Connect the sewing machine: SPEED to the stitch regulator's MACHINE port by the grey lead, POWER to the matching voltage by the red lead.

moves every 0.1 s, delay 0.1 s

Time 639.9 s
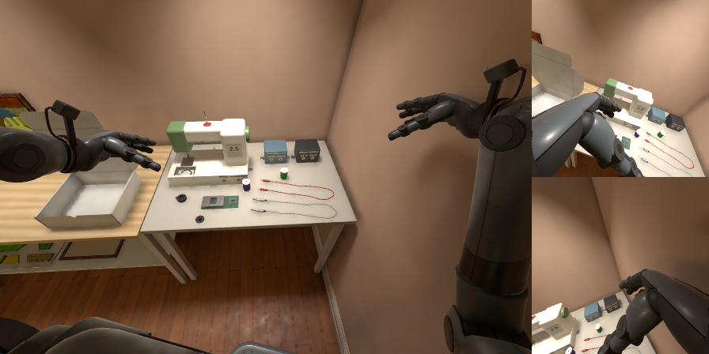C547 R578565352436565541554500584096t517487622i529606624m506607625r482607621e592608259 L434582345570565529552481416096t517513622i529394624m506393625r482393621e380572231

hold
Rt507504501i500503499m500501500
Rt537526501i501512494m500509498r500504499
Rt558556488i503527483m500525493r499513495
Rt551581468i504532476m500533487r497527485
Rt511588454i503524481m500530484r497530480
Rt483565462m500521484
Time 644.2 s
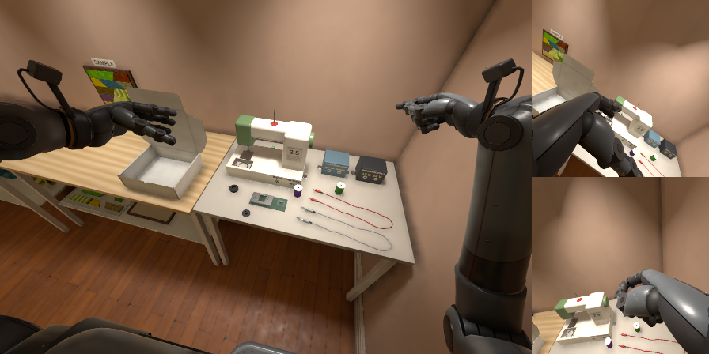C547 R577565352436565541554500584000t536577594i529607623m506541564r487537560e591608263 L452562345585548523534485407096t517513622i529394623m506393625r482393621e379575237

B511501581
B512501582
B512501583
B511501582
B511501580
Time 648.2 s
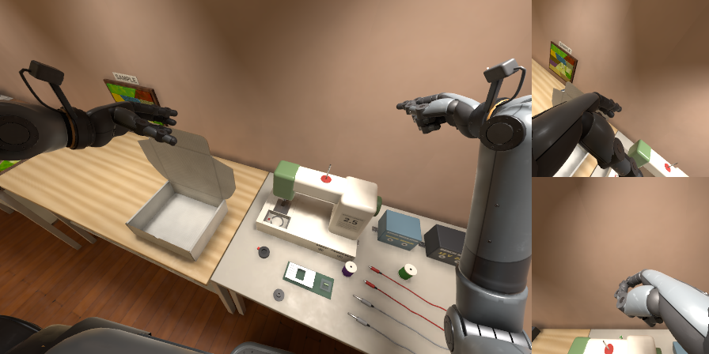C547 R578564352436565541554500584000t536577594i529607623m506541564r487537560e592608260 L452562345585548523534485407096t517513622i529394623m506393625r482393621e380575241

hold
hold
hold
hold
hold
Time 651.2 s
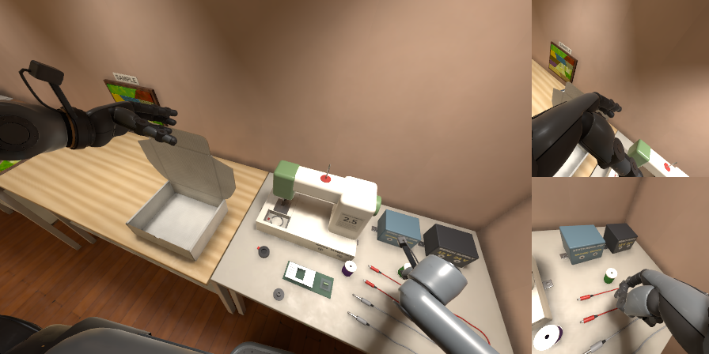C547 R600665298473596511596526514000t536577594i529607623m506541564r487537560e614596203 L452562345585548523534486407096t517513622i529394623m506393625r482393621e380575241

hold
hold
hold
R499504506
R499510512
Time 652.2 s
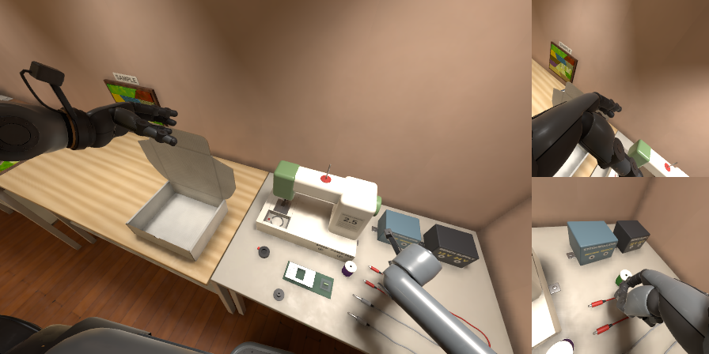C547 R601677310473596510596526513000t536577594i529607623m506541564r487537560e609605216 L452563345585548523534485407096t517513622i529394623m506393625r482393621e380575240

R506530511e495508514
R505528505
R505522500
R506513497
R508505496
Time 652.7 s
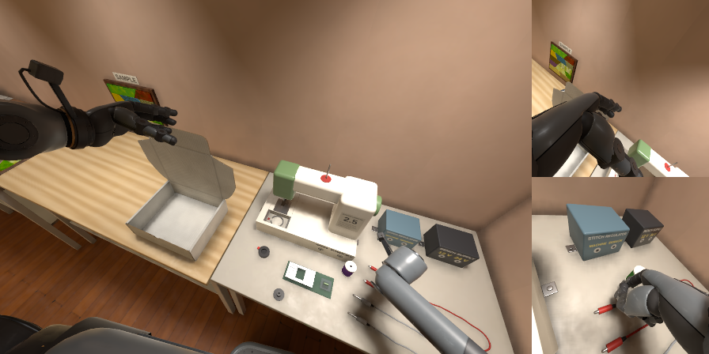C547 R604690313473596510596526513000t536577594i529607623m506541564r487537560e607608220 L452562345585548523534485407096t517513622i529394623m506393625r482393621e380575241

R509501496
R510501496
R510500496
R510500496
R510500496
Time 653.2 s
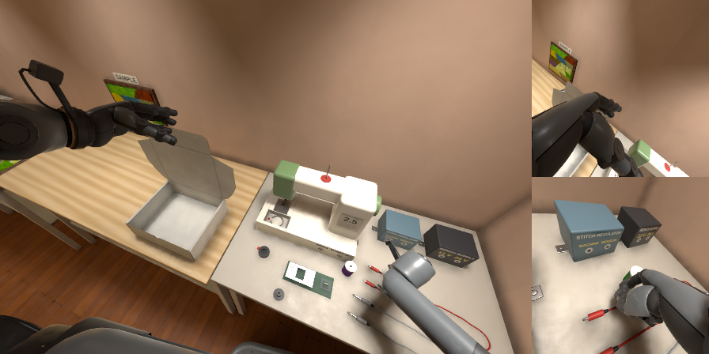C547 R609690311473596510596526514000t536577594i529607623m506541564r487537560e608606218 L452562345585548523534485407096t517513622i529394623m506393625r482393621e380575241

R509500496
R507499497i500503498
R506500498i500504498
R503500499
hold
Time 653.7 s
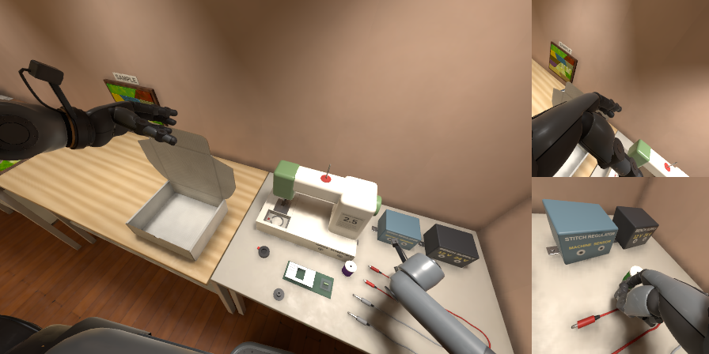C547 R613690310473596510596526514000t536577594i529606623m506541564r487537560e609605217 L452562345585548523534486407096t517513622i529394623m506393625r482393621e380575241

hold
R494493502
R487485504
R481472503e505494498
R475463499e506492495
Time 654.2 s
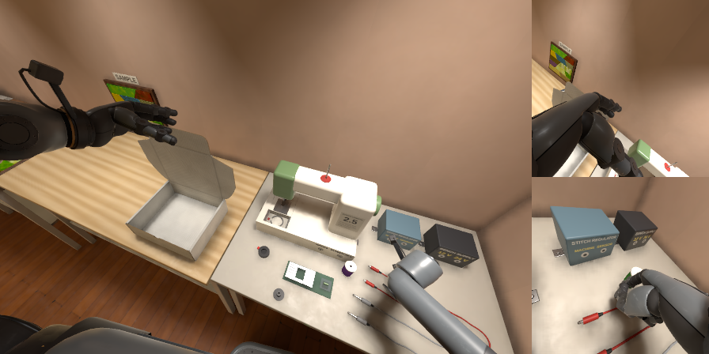C547 R608684311473596510596526513000t536577594i529606623m506541564r487537560e610604216 L452562345585548523534485407096t517513622i529394623m506393625r482393621e380575241

R462470493e500499493
R450482488e492508494
R443490486e486513496
R442492486e483515499
R442493486e482516501
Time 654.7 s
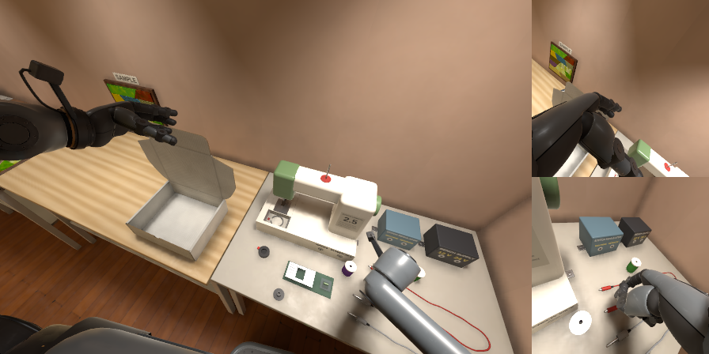C547 R582673305473596510596525513000t536577594i529606623m506541564r487537560e606608214 L452562345585548523534486407096t517513622i529394623m506393625r482393621e380575241

R443493487e480516503
R450494489e481514504
R460495490e484512504
R471496493
R481498495
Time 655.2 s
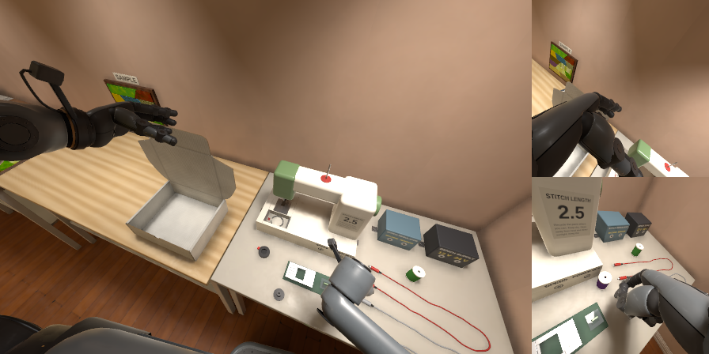C547 R558670299473596511596525513000t536577594i529606623m506541564r487537560e596615216 L452562345585548523534485407096t517513622i529394623m506393625r482393621e380575241

R490500497
R497500499
hold
hold
hold
R499505505
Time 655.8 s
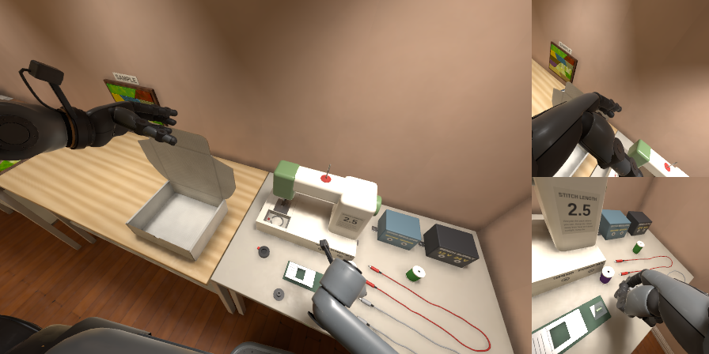C547 R555669298473596510596526513000t536577594i529606623m506541564r487537560e595616216 L452562345585548523534486407096t517513622i529394623m506393625r482393621e380575241

R497512511
R495518518
R494523523
R495528521e491504519
R497530516e493503515
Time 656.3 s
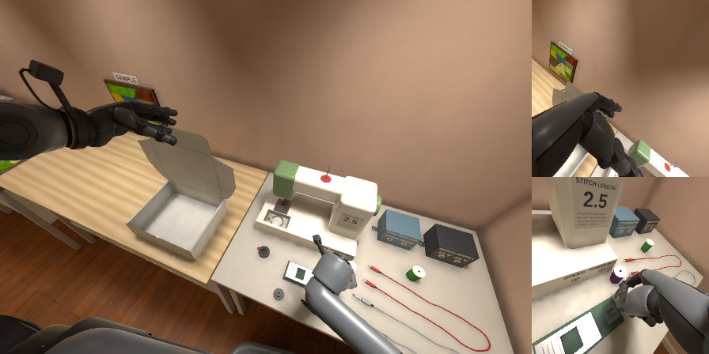C547 R552681308473596510596526513000t536577594i529606623m506541564r487537560e590619224 L452562345585548523534485407096t517513622i529394623m506393625r482393621e380575240

R501527508e496502508
R504522503
R507514501
R509506502
R510502502
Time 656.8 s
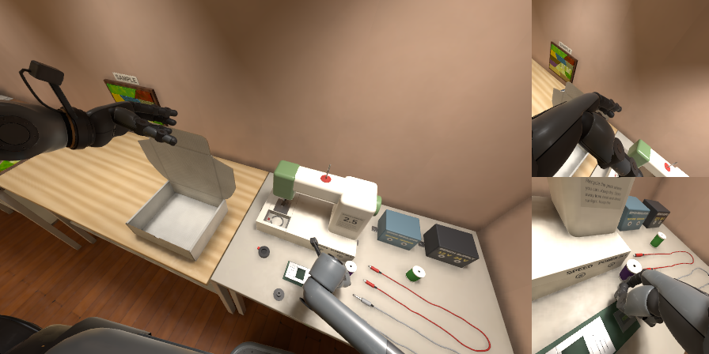C547 R555691310473596510596526514000t536577594i529606623m506541564r487537560e589619227 L452562345585548523534486407096t517513622i529394623m506393625r482393621e380575241

R510500502
R511500502
R511500502
R511500502
R511499503i500503498
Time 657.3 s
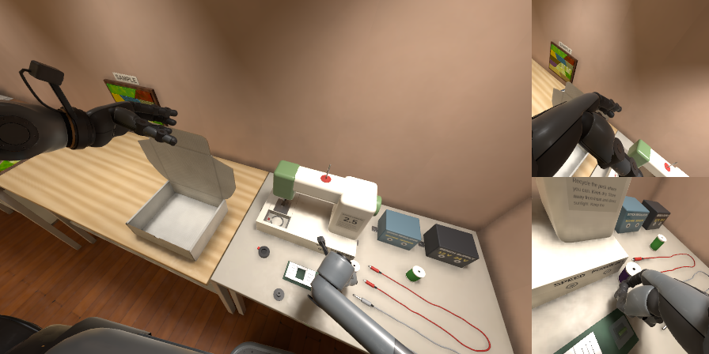C547 R560691312473596510596526514000t536577594i529606623m506541564r487537560e592618226 L452562345585548523534486407096t517513622i529394623m506393625r482393621e380575241

R510499503i500504498
R509500503
R508500502
R506500501
R503500500
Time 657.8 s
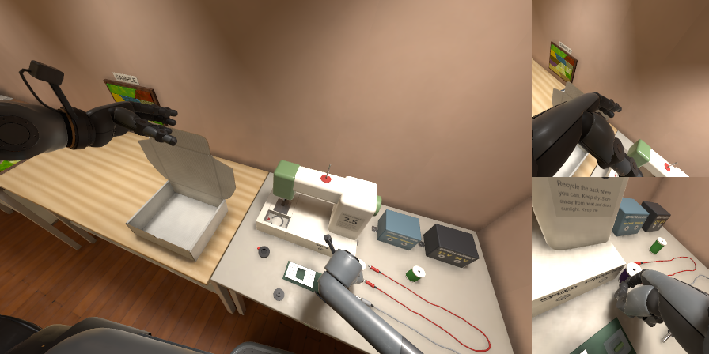C547 R565691313473596510596526514000t536577594i529606623m506541564r487537560e593617226 L452562345585548523534486407096t517513622i529394623m506393625r482393621e380575241

hold
hold
hold
R494495497
R489488494e502499498
R490476488
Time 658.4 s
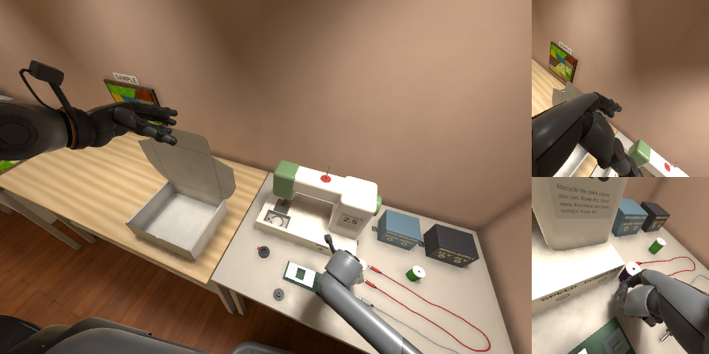C547 R563688312473596510596526513000t536577594i529606623m506541564r487537560e594617226 L452562345585548523534485407096t517513622i529394623m506393625r482393621e380575240

R494466483
R500463479
R505465478
R507471481e513490484
R506479485
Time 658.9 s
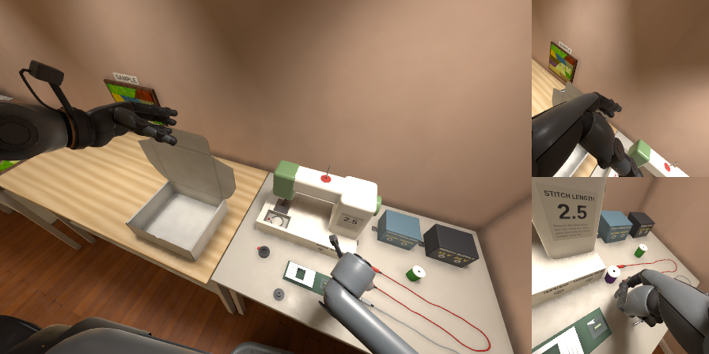C547 R563670301473596511596526514000t536577594i529606623m506541564r487537560e599613216 L452562345585548523534486407096t517513622i529394623m506393625r482393621e380575241

R504489492
hold
hold
hold
hold
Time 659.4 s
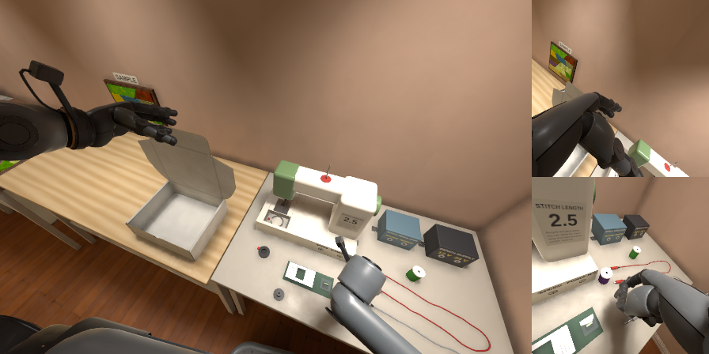C547 R564667299473596510596526513000t536577594i529606623m506541564r487537560e600612214 L452562345585548523534485407096t517513622i529394623m506393625r482393621e380575241

Rt499493508i500503498m500500501
Rt496473523i500502499m500501503r500501501
Rt490438531i500501500m500501506r500501504
Rt486425520i500501500m500502508r500502506
Rt485439506i500501500m500502507r500502506
Rt490464496i500499500m500502505
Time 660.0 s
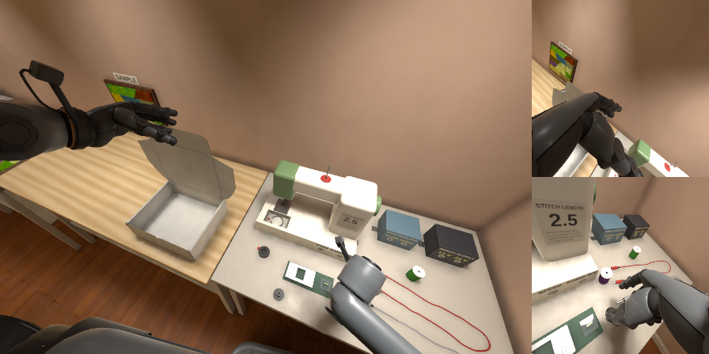C547 R564667299473596510596526513045t524512626i529606623m506542572r487539564e600612214 L452562345585548523534485407096t517513622i529394623m506393625r482393621e380575241

Rt495484496
hold
hold
hold
hold
hold
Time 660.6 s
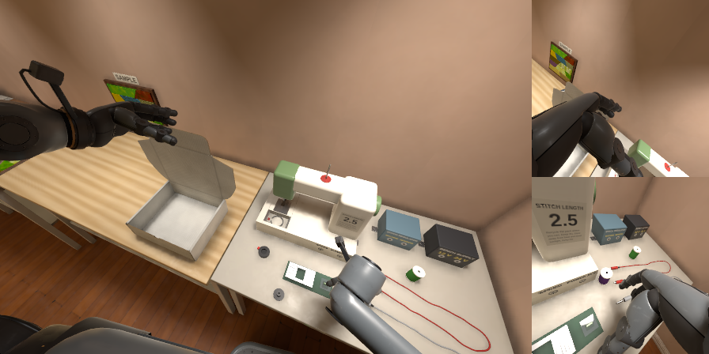C547 R564667299473596510596526513070t517488622i529605623m506544575r487540567e600612214 L452562345585548523534486407096t517513622i529394623m506393625r482393621e380575241

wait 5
R508501496502495499500t500510502i499491502
R518502492505490498500t500515501i499485501
R529503487508485497500t500517496i499485498
R536504483510481497500t500513492i499488493
R539504481511478496500t500512486i499489486e533446468
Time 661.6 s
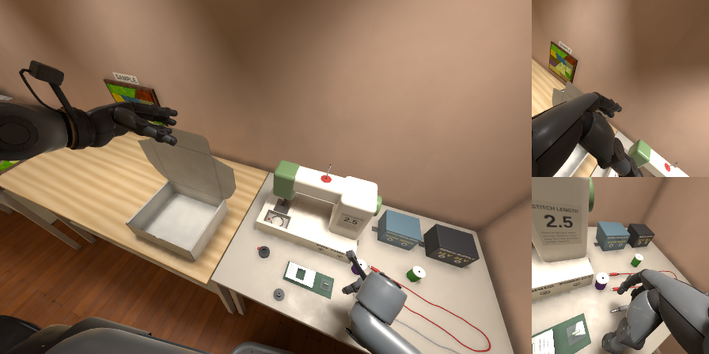C547 R576669294474595515591519536042t517506619i527587622m506544575r487540567e611600203 L452562345585548523534485407096t517513622i529394623m506393625r482393621e380575241

R538504481510478496500t500511488i499489487e528444474
R533503484509481496500t500511492i499490491e519452480
R526503487508485497500t500510497i499490497
R519502491506489498500t500505499i500495499
R513502493503492499500t500503500i500495500
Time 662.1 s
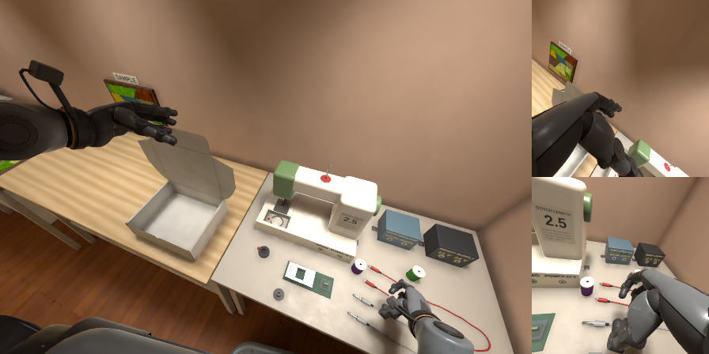C547 R592670287475594521575506565019t517522608i526570609m506544575r487540567e620577193 L452562345585548523534485407096t517513622i529394623m506393625r482393621e380575241

Ri500496500
R502500499501499500500
R500500500t500502500
Rt500499500
Rt500505498i499495498m500500498r500500499
R500505500t500502500i500499500m500501500r500501500e501505501 L500505500e500505500
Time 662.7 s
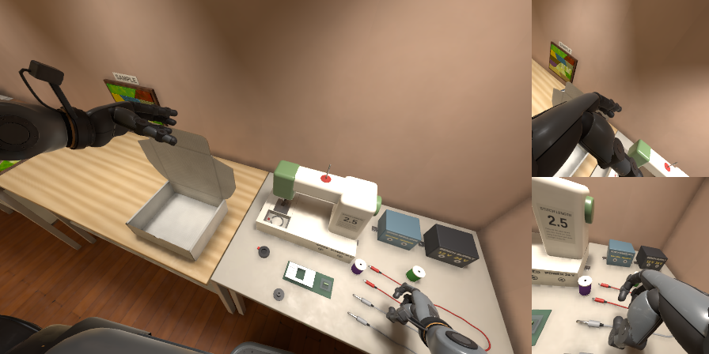C547 R593670286474594521573505568015t518524608i526566609m506544575r487540567e620575192 L452562345585548523534486407096t517513622i529394623m506393625r482393621e380575241

R500513500t500506498i499495498m500500498r500500498e501513501 L500513500e500513500
R500520500t500500501i500502501m500500501r500500501e500520501 L500521500e500520500
R500525500e499525500 L500525500e501524499
R500527500r500500501e498527500 L500526500e501524498
R500524500i500502501e499524500 L500523500e501522499
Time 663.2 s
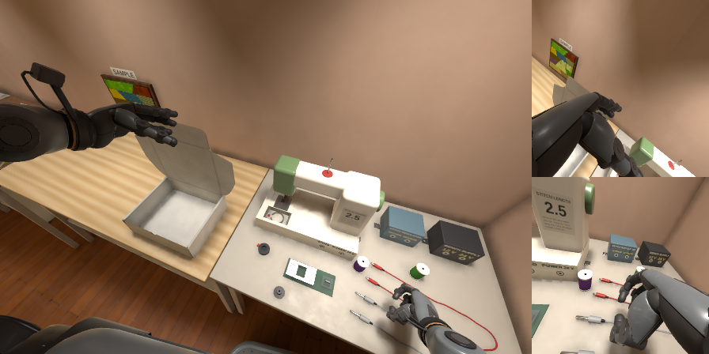C547 R593672286474594521573505568011t518527608i526565608m506544575r487540567e620577192 L452563345585548523534485407096t517513622i529394623m506393625r482393621e380576240

R500519500e500520500 L500519500e500520500
R500513500e503514501 L500513500e499517503
hold
hold
hold
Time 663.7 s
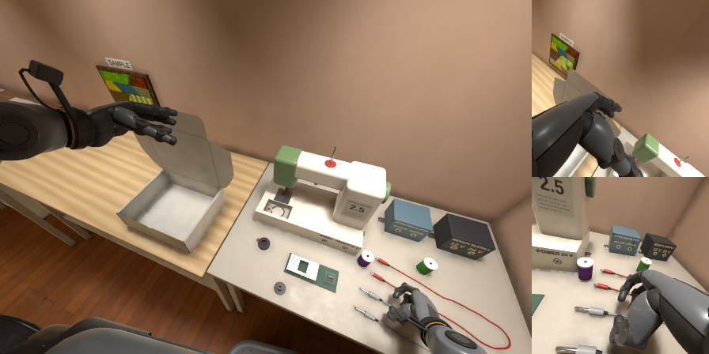C547 R593670286474594522573505568012t518526608i526566609m506544575r487540567e621574192 L452562345585548523534486407096t517513622i529394623m506393625r482393621e380574241

hold
hold
R498503503
R495507505
R492511508500499500500
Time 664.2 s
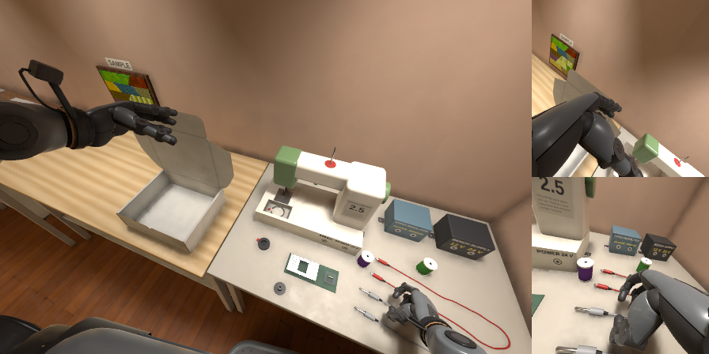C547 R593671287474594522573505568012t518526608i526566609m506544575r487540567e620577193 L452562345585548523534486407096t517513622i529394623m506393625r482393621e380574241

R490513510500498500500
R490514510
R491515509500499500500
R494514506500499500500
R497512503
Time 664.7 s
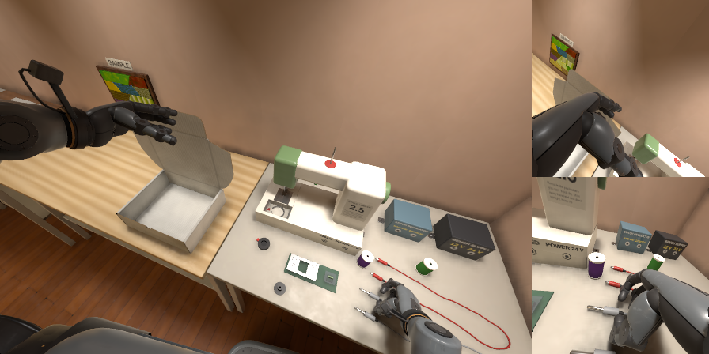C547 R588679291473594521571505570012t518526608i526566609m506544575r487540567e616587195 L452562345585548523534485407096t517513622i529394623m506393625r482393621e380574241

R499509501
R500507500
hold
hold
Rt499499501
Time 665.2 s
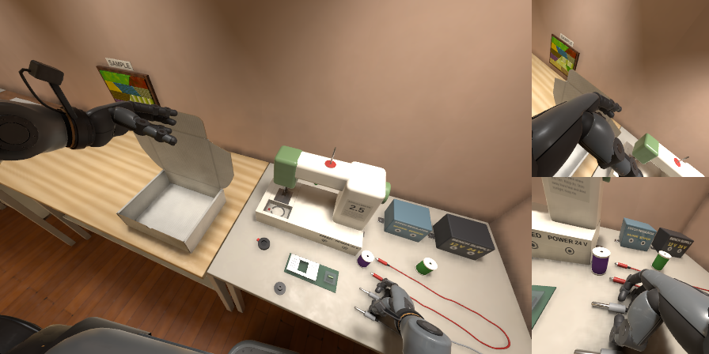C547 R587682292473594521571504570012t518527607i526567609m506544575r487540567e616589196 L452562345585548523534486407096t517513622i529394623m506393625r482393621e380575241

hold
hold
R501503499t499502501i500497500
R501501499t499504501i499495500
hold
Ri500495500
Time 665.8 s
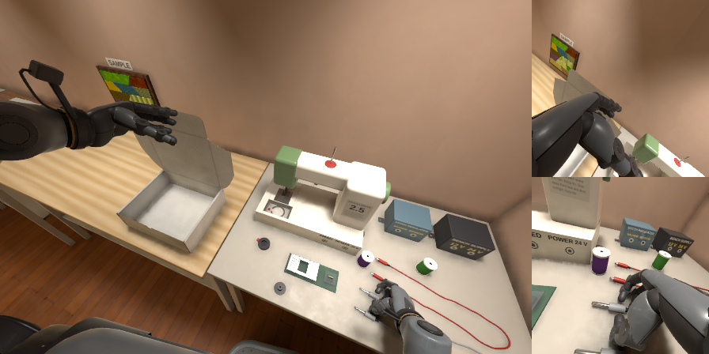C547 R587681292473594521571505570008t518529607i525563609m506544575r487540567e616589196 L452562345585548523534485407096t517513622i529394623m506393625r482393621e380574241

Rt500502500i500495500 L501500500
Rt500502500i500495500
Rt500502500i500495500
R501501500t500498501i500499500
R500496500t500504499i500495497m500500499r500500498
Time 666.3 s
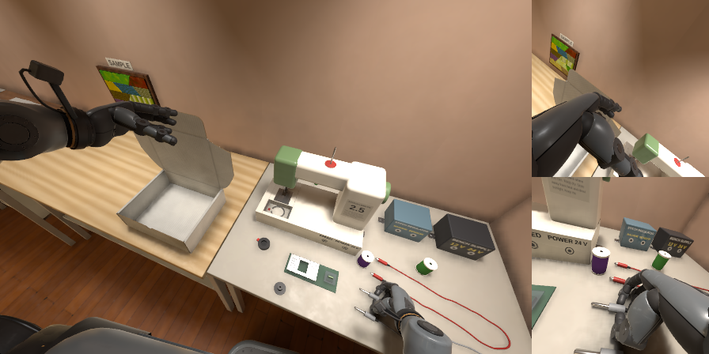C547 R587682292473594521571505570003t518531607i525557609m506544575r487540567e615589196 L452562345585548523534486407096t517513622i529394623m506393625r482393621e380574241

R500488500t501510496i499491494m500500497r500500497e507490502
R502474501500501501500t501512494i499490493r500500497
R503464503499504502500t501507497i499494497m500500497r500500497
R507465509497512504500t502504499i500496498m500500497r500500497
R512471514496520507500t502504499m500500497r500500497
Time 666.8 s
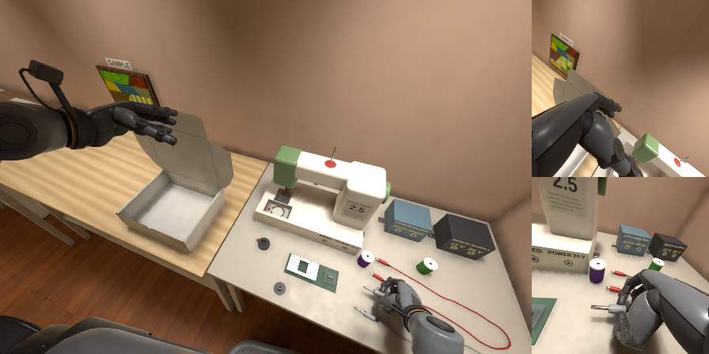C547 R588670293472594521574507566001t516532606i525556608m506544571r487540563e620580197 L452562345585548523534486407096t517513622i529394623m506393625r482393621e380574241

R515480517496524509500t502506497i499494496m500500497r500500497e505499512
R515487517495524510500t502508496i499492495m500500497r500500497
R514490517495524510500t502509496i499491495m500500497
R514493516496524509500t502511495i499490494m500500497r500501498
R515495516497524509500t503512495i499489493m500500497
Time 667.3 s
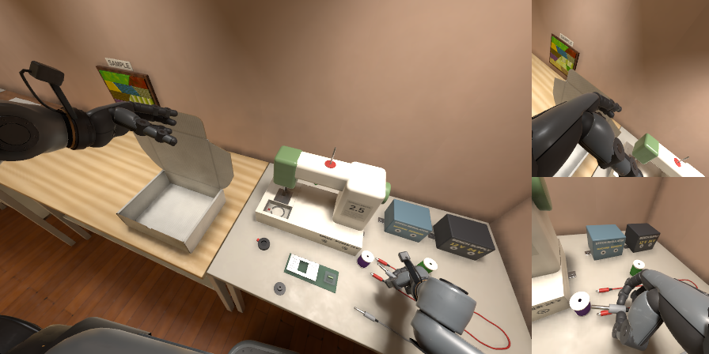C547 R596661302467590527593526527001t517532606i525555608m506544567r487540559e621584203 L452562345585548523534486407096t517513622i529394623m506393625r482393621e380575240

R515496516498524510500
R515498516499524510500t504514494i499487493m500501498r500501499e495515513
R514500516500524510500e495515513
R515502516501524510500
R514504515501524510500
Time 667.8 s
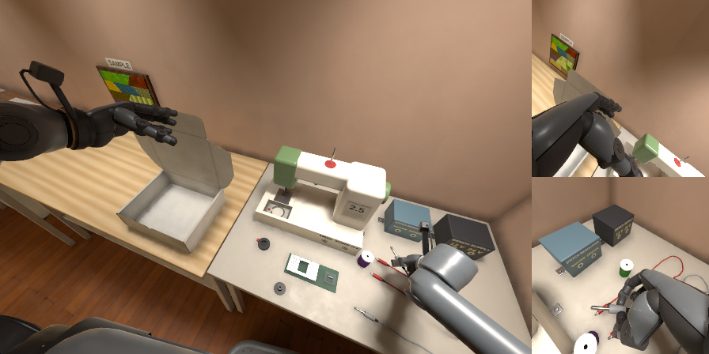C547 R604659311465584541588544484001t516533607i525555608m506545563r487542557e618593210 L452562345585548523534486407096t517513622i529394623m506393625r482393621e380574241

R514505515502523509500
R514505515503523509500
R512505513503520508500
R509504511502517507500t503515493i499486491r500501499
R507503508501512505500t503513495i499487493e488514507
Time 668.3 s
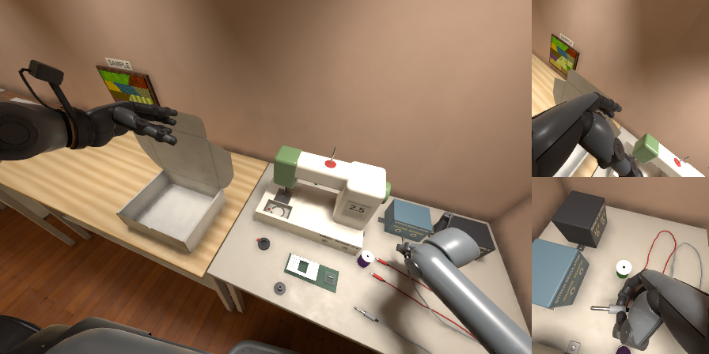C547 R611662319472577557566559454001t516533607i525555608m506545563r487542557e612602215 L452562345585548523534486407096t517513622i529394623m506393625r482393621e380574241

R505502505501508503500t502509497i499491496e488513504
Rt503507498i499493497e493507502
R501500500500502500500
R500500500
hold
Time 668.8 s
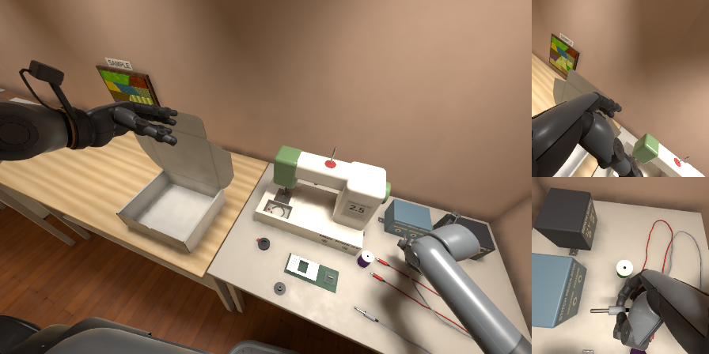C547 R613663322475575561558562447001t515532607i525555609m506545563r486543556e609606216 L452562345585548523534486407096t517513622i529394623m506393625r482393621e380574241

hold
hold
R501503502498500500500
R502507505496501501500
R503512509494502502500
R505517512492503502500
